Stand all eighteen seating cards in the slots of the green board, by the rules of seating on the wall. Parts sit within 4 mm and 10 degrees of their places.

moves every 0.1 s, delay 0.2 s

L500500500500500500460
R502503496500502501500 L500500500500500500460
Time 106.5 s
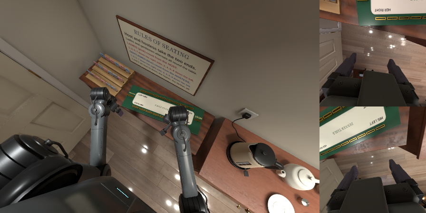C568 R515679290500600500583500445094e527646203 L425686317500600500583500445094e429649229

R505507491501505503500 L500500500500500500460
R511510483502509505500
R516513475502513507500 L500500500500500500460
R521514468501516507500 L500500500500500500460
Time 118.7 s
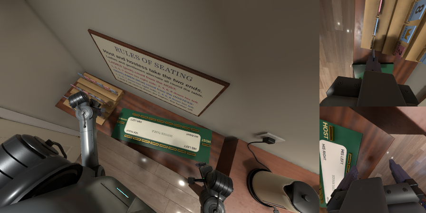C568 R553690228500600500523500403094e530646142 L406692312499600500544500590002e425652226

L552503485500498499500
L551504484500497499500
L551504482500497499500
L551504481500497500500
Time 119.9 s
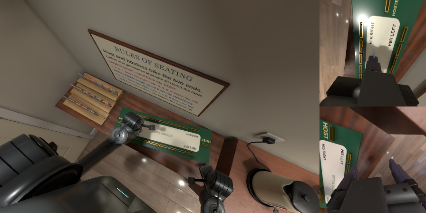C568 R553690228500600500524500403094e530646142 L472696286500600500532500595002e402648230

L547504473500497500500e517508525
L546505473500497499500
L543506474500497499500
L538507476
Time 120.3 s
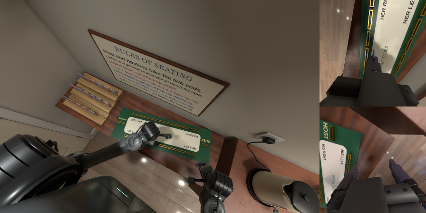C568 R553690228500600500524500403094e530646142 L492698274500600500528500596002e408651242

L526510484500499499500
L513512493
L504509498
hold
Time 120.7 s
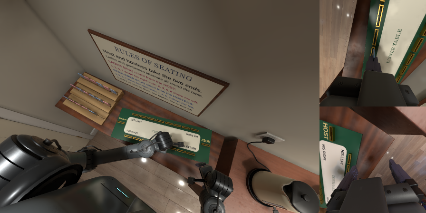C568 R553690228500600500524500403094e530646142 L503702266500600500526500597002e416653246

hold
hold
L500501500
L501503500500499501500
L501505501
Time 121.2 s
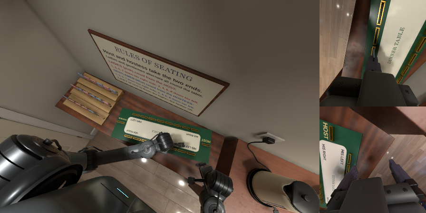C568 R553690228500600500523500403094e530646142 L504703266501600500526500597002e416653246

L500505501
L500505500
L500505499
L500505500
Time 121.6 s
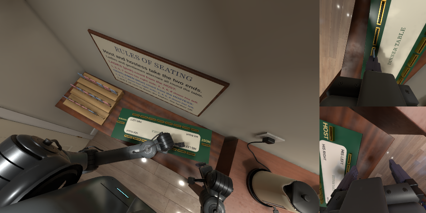C568 R553690228500600500523500403094e530646142 L504705266500600500525500597002e416653246

L500506500
L500506500
L500505500
L500504500
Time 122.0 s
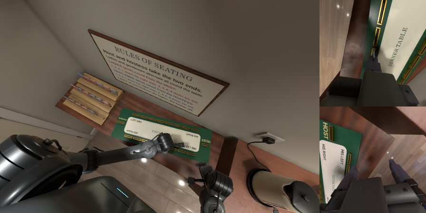C568 R553690228500600500523500403094e530646142 L504707266500600500525500597002e417653245

hold
L500501500500500500518
hold
hold
hold
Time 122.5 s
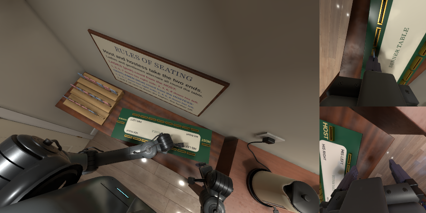C568 R553690228500600500524500403094e530646142 L504709266500600500525500597002e417653245

hold
hold
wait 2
L500491500
L500482501
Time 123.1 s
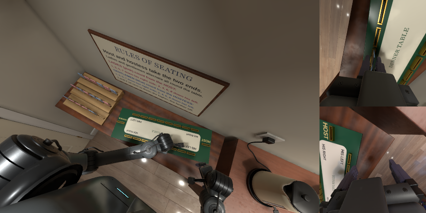C568 R553690228500600500523500403094e530646142 L504709266500600500525500597020e417653245

L496472504
L490467508500501500500
L479469518
L469475527499501500500
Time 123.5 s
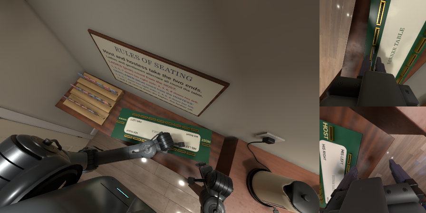C568 R553690228500600500524500403094e530646142 L503699267500600500525500597020e415653247

L463483532500502500500e483497484
L462488534500502500500e485496483
L461492535500502501500e489496484
L460494536500502501500
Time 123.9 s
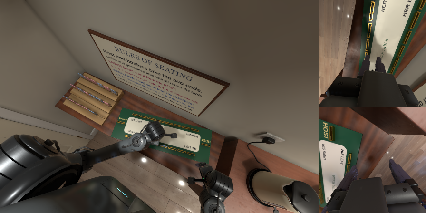C568 R553690228500600500523500403094e530646142 L489689279501600500528500596020e408652241

L459497535500502501500
L460498535501502500500
L460499536501502500500
L460500537500502501500
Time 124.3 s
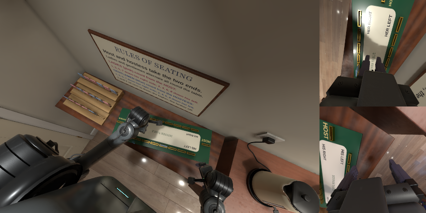C568 R553690228500600500523500403094e530646142 L471687295500600499531501595020e407651234

L460501537500502501500
L460500537501502500500
L459501535501502500500
L460501536500502501500
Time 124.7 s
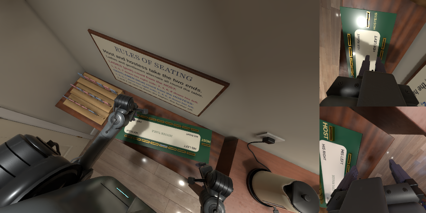C568 R553690228500600500523500403094e530646142 L454686311500600500534500594020e414652234

L460501537500502501500
L460500537501502501500
L459500536500502501500
L459501536500502500500
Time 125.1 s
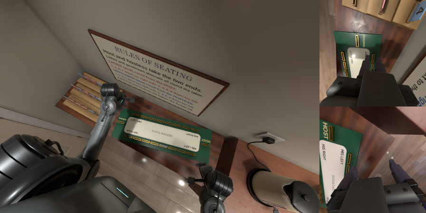C568 R553690228500600500524500403094e530646142 L436687326500600500536500593020e419654242

L460500536501502500500
L460500536501502501500
L460500536500502501500
L460500536500502500500
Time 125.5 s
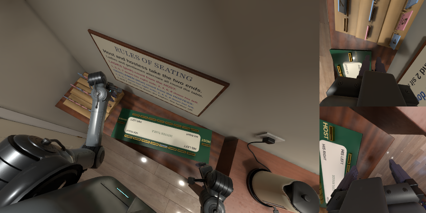C568 R553690228500600500523500403094e530646142 L418687341500600500539500592020e421653257

L460500536500502500500
L460500535501502501500
L460500535501502501500
L460500535500502500500
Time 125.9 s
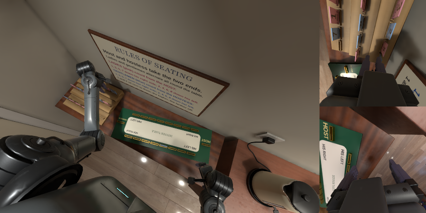C568 R553690228500600500523500403094e530646142 L400687357501600499542500591020e418649273

L462499534500502500500
L466499530
L475500522501501501500
L484500514
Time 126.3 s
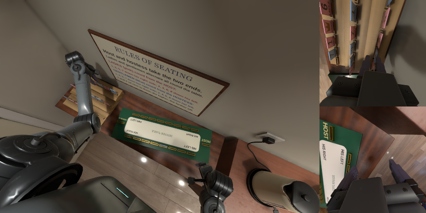C568 R553690228500600500523500403094e530646142 L383687372501600499545500589020e413640290

L493501506
L498500502
L500500500
hold
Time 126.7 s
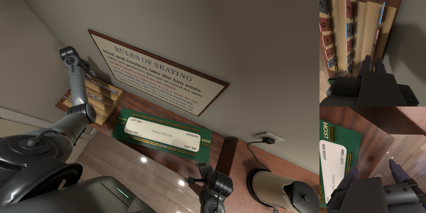C568 R553690228500600500523500403094e530646142 L377687377500600500546500589020e411636294

L500502500
L500510500
L501518500
L501522500
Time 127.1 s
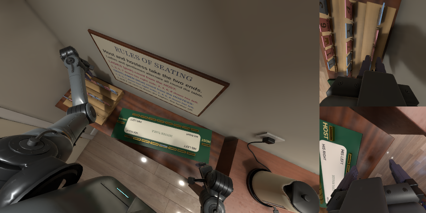C568 R553690228500600500524500403094e530646142 L377687378500600500545500589020e411637294

L500522500
L500517500500501500500
L500510500
hold
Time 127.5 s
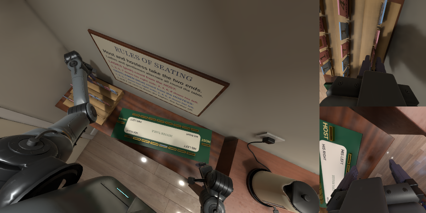C568 R553690228500600500524500403094e530646142 L377697377500600500546500589020e412636294

hold
L500500500500500500480
hold
hold
hold
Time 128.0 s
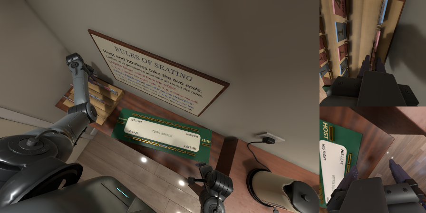C568 R553690228500600500524500403094e530646142 L377698377500600500546500589020e412636295

hold
hold
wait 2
L500491500
L500480500
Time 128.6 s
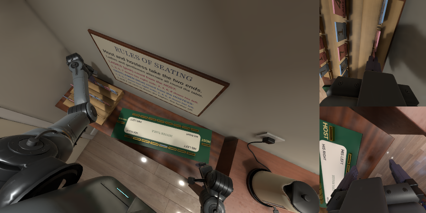C568 R553690228500600500523500403094e530646142 L377698378500600500546500589002e412636295

L501468500
L503459499
L512461494500499500500
L523470488
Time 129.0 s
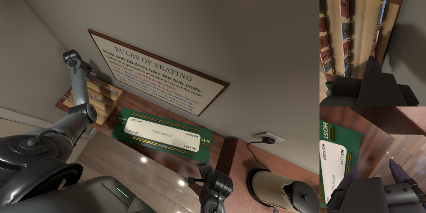C568 R553690228500600500523500403094e530646142 L377688377500600500546500589002e411637294

L536486481499498500500
L545497477
L549503475499498499500
L549504474500498499500
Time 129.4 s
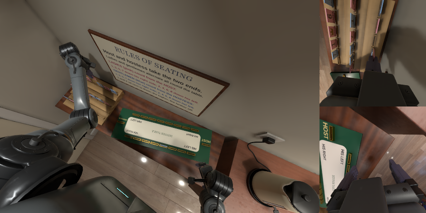C568 R553690228500600500523500403094e530646142 L389677371499600500544500590002e414643285

L548505475500498500500
L548505475499498500500e512512474
L549505475499498499500
L549504475500498499500
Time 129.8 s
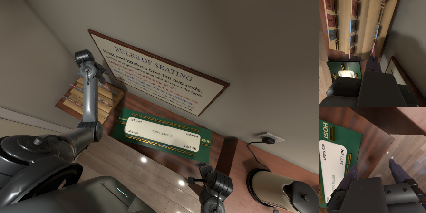C568 R553690228500600500524500403094e530646142 L411678360499600500542500591002e419649273

L548504475500498500500
L548504475500498500500
L548504476500498499500
L548504476500498499500
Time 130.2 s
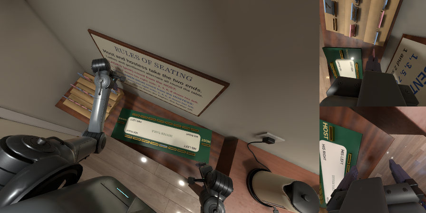C568 R553690228500600500524500403094e530646142 L432680349499600500539500592002e421652263

L548504476499498499500
L548504475499498500500
L548504475500498500500
L548504476500498499500
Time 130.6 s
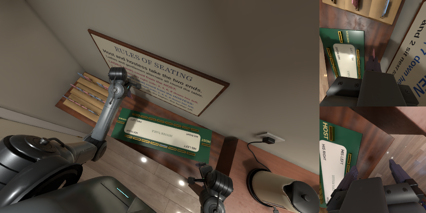C568 R553690228500600500523500403094e530646142 L454682339500600500536500593002e422653259

L548503476500498499500
L548503476500498500500
L548504476500498500500
L548504475500498499500
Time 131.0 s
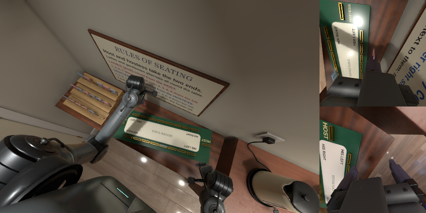C568 R553690228500600500523500403094e530646142 L475683328500600500533500594002e424653259

L548504475500498499500
L548504476500498499500
L548505476499498500500
L548508475499498500500
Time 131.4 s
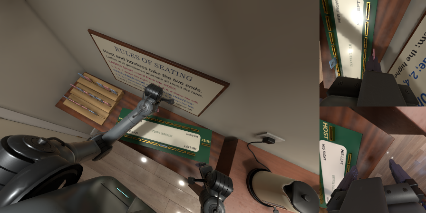C568 R553690228500600500523500403094e530646142 L496685317500600500530500595002e431653262

L547513476500498499500
L544517477500498499500
L538523480
L530528485500499500500
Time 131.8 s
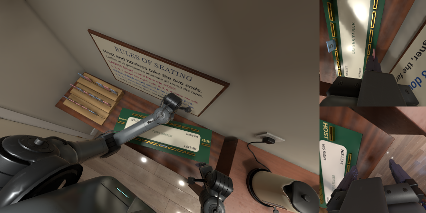C568 R553690228500600500524500403094e530646142 L517690306500600500527500596002e443652263

L518526491
L507520496
L501510499
L499503500
